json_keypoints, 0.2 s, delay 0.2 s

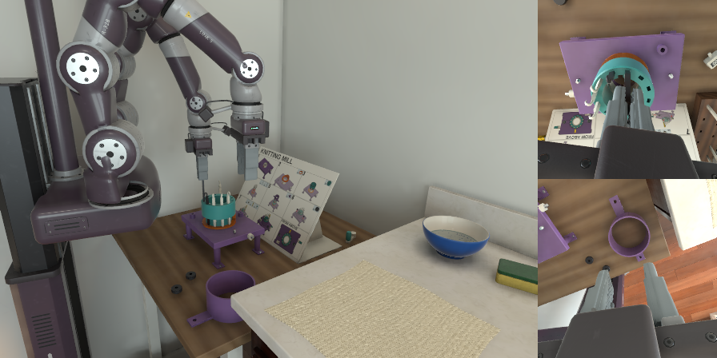R 329 -234 353, 0 0 -100, 1 -100 0, 36. L 289 86 250, 0 0 -100, 1 100 0, 7. Base. Camera 84 -978 599, 35 88 -32, 93 -37 1
{"right": {"points": [329.2, -234.3, 472.7, 328.6, -205.5, 352.8, 328.9, -261.9, 352.6]}, "left": {"points": [288.9, 86.4, 370.1, 288.9, 99.9, 250.1, 288.7, 73.0, 250.1]}, "base": [0.0, 0.0, 0.000]}

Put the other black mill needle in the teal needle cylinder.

{"right": {"points": [329.8, -234.4, 472.5, 329.1, -205.7, 352.6, 329.5, -262.1, 352.4]}, "left": {"points": [288.5, 86.6, 319.3, 288.8, 96.6, 199.3, 288.7, 76.5, 199.3]}, "base": [-0.1, -0.1, 0.000]}
